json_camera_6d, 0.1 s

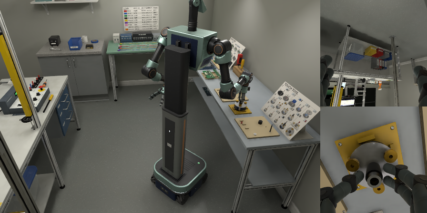R 696 -53 1963, 1 83 56, 12 -56 82, 30, tips 0 -24 146, 12 23 147, -12 23 147. L -43 -48 2087, -59 81 -5, 63 41 -66, 126, tips 0 75 145, 12 -74 147, -12 -74 147. Base. Camera 1964, -1 -84 -54
{"right": {"position": [0.696, -0.053, 1.963], "rotation": [-0.993, -0.053, 0.103, 0.115, -0.557, 0.822], "gripper": 0.030, "thumb": [0.000, -0.024, 0.146], "index": [0.012, 0.023, 0.147], "middle": [-0.012, 0.023, 0.147]}, "left": {"position": [-0.043, -0.048, 2.087], "rotation": [0.510, 0.423, 0.749, 0.627, 0.413, -0.660], "gripper": 0.126, "thumb": [0.000, 0.075, 0.145], "index": [0.012, -0.074, 0.147], "middle": [-0.012, -0.074, 0.147]}, "base": [0.000, 0.000, 0.000]}

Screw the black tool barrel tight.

{"right": {"position": [0.696, -0.053, 1.964], "rotation": [-0.918, 0.223, -0.327, -0.396, -0.507, 0.766], "gripper": 0.031, "thumb": [0.000, -0.024, 0.146], "index": [0.012, 0.023, 0.147], "middle": [-0.012, 0.024, 0.147]}, "left": {"position": [-0.043, -0.048, 2.086], "rotation": [0.509, 0.424, 0.749, 0.627, 0.412, -0.661], "gripper": 0.126, "thumb": [0.000, 0.075, 0.145], "index": [0.012, -0.074, 0.147], "middle": [-0.012, -0.074, 0.147]}, "base": [0.000, 0.000, 0.000]}
